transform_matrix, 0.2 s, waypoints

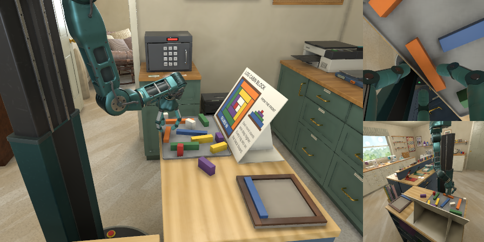R 227 294 54, -8 -1 -100, 61 -79 -4, 49, tips 0 -33 152, 28 16 152, -28 16 152. Base. Camera 476 -660 589, -16 87 -46, 98 18 0
matrix: 0.791 0.607 -0.084 0.227 0.608 -0.794 -0.012 0.294 -0.074 -0.042 -0.996 0.054; gripper: 0.049; thumb: 0.000 -0.033 0.152; index: 0.028 0.016 0.152; middle: -0.028 0.016 0.152
base: 0.000 0.000 0.000

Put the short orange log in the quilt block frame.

matrix: 0.791 0.606 -0.084 0.227 0.607 -0.794 -0.013 0.293 -0.075 -0.041 -0.996 0.043; gripper: 0.046; thumb: 0.000 -0.031 0.152; index: 0.026 0.015 0.152; middle: -0.026 0.015 0.152
